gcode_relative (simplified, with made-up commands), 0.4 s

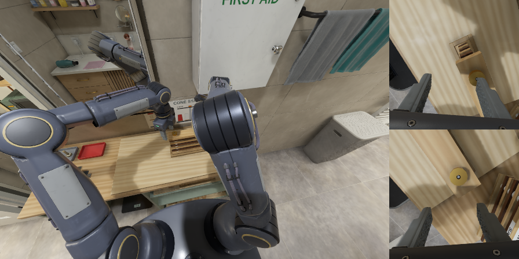R 470 -197 249, 0 0 -100, 87 -49 0, 60. L 468 31 249, 0 0 -100, 87 -49 0, 60. Base. Camera 49 -15 743, 63 -13 -76, -20 -98 0

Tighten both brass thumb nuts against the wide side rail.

T1 G91 G1 X-44.7 Y-45.4 Z11.2
T2 G91 G1 X-45.3 Y44.5 Z10.9
